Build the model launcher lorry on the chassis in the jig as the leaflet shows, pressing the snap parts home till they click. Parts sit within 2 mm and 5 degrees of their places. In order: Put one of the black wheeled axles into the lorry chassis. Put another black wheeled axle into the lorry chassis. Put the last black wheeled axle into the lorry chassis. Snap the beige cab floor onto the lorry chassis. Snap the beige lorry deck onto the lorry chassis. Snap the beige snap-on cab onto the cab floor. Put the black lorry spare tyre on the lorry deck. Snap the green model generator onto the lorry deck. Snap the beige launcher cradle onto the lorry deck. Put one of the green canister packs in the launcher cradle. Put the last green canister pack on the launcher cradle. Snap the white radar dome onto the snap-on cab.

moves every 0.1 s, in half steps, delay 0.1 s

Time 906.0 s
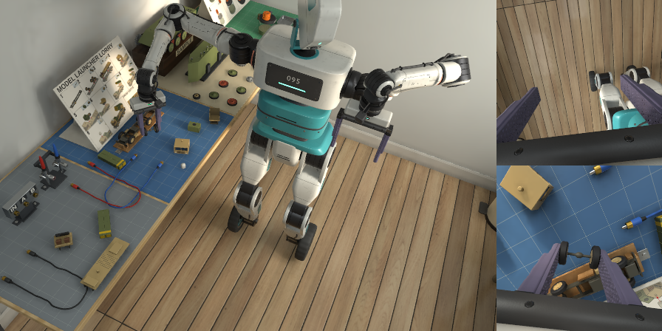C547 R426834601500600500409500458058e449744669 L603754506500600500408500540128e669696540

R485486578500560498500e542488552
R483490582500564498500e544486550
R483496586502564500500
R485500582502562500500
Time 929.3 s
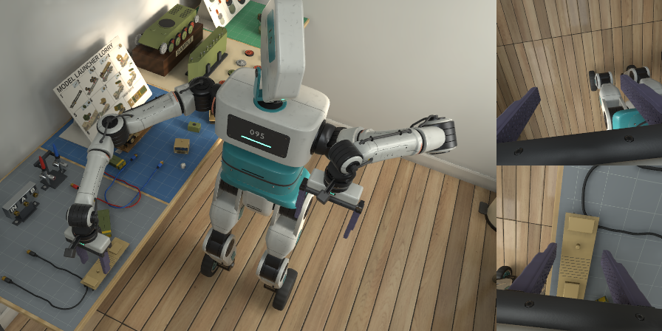C547 R406837443500600500408500540071e415758516 L571754435500600500409500541128e637696468

R498502498
hold
hold
R504512508
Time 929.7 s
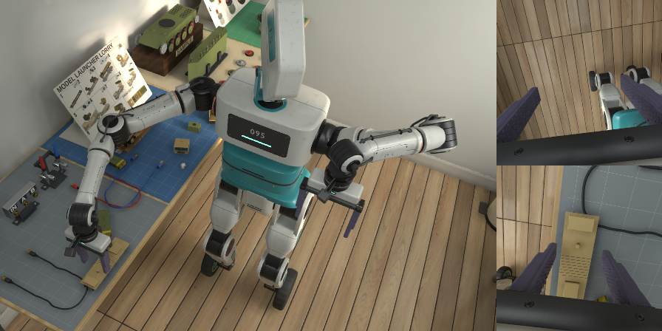C547 R406838443500600500408500540071e415758517 L570754435500600500409500541128e637696468

R508528512
R506538510
R504538506
R502532502
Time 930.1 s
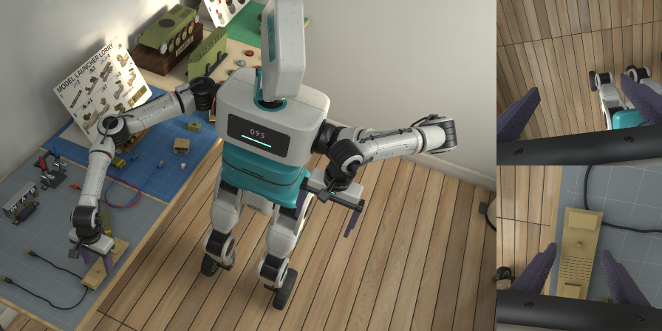C547 R407845445500600500408500540071e415761518 L570754435500600500409500541128e637696468

R502522500
R500510500
hold
hold
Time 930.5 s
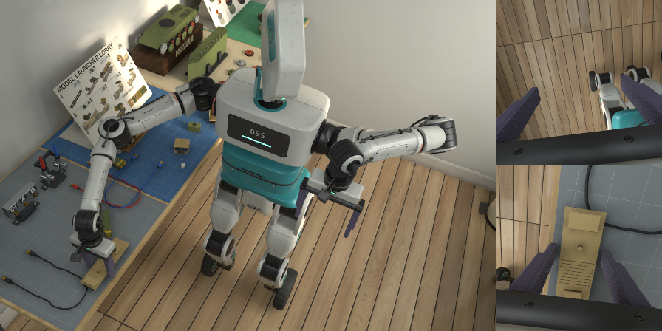C547 R407848445500600500408500540071e415762517 L570754435500600500409500541128e637696468

R500500500500500500484
hold
hold
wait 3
R500476500500500500490
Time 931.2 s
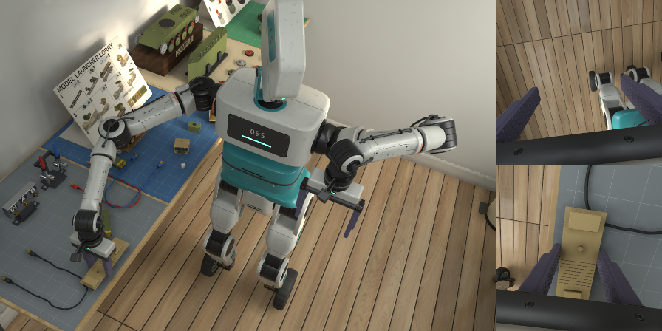C547 R407847445500600500408500540057e415762518 L570754435500600500409500541128e637696468

R498452502500500500490
R494436512500500500490
R490434530
R476448556
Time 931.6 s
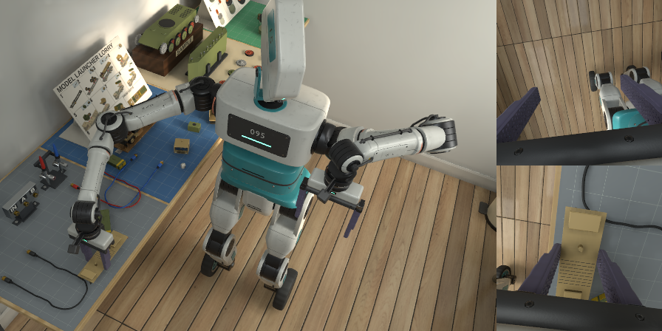C547 R405834450499600499408500540057e412757523 L570754435500600500409500541128e637696468

R467470580
R463482594
R461486596500502498500
R461488598
